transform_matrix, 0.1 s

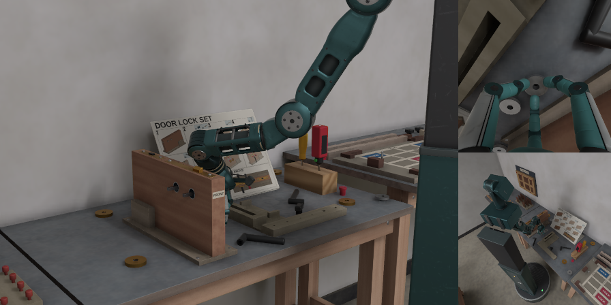R 477 -15 26, 1 0 -100, 22 98 0, 29, tips 0 -19 152, 22 13 152, -21 12 152. Base. Camera -189 1386 592, 40 -89 -23, -91 -41 0
matrix: -0.976 0.219 0.005 0.477 0.219 0.976 -0.004 -0.015 -0.006 -0.002 -1.000 0.026; gripper: 0.029; thumb: 0.000 -0.019 0.152; index: 0.022 0.013 0.152; middle: -0.021 0.012 0.152
base: 0.000 0.000 0.000

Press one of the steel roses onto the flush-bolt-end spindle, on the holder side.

matrix: -0.976 0.219 0.005 0.477 0.219 0.976 -0.004 -0.015 -0.006 -0.003 -1.000 0.026; gripper: 0.014; thumb: 0.000 -0.011 0.149; index: 0.010 0.006 0.147; middle: -0.009 0.005 0.147
